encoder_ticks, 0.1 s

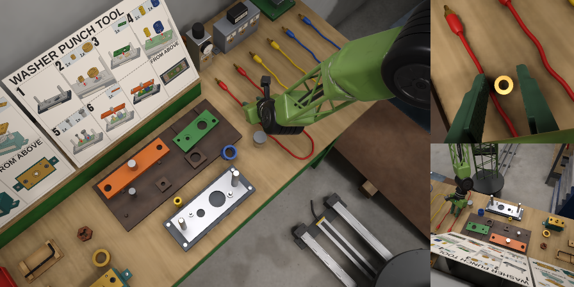R joints 11 57 106 51 -26 158, 938 -263 19, 45 -44 -77, -70 -72 0, 35. Torso joints 794. Camera 817 308 1118, 15 -34 -93, -92 -39 0
2179,2696,3252,2627,1750,3850,35,794

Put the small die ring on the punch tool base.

2179,2695,3252,2627,1750,3850,0,794
